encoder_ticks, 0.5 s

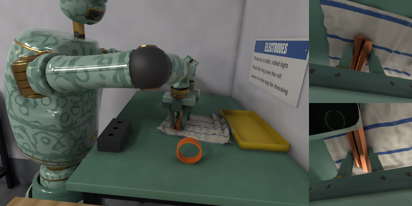R joints 114 21 -101 102 123 -89 31, 498 -33 876, 3 11 -99, 96 -28 0, 34. L joints 105 23 -90 94 126 -103 -3, 524 57 876, -3 -9 -100, 96 -28 0, 33. Torso joints 207. Base. Camera 446 -752 1184, -5 95 -30, 100 6 3
3342,2290,896,3203,3442,1040,2401,34,3239,2314,1019,3120,3477,880,2010,33,207,0,0,2048

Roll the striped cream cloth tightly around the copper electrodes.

3364,2290,896,3227,3439,1035,2423,22,3253,2329,1025,3158,3458,890,2033,22,207,0,0,2048
